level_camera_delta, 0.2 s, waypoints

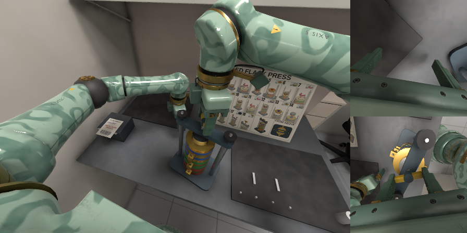R 80 262 235, 2 100 0, 5 -1 -100, 56. L 10 475 439, -2 100 1, 19 1 -98, 110. Base. Camera 538, 0 72 70, 100 0 0

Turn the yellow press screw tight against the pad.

R499498498502553501493 L500500499 B500500500
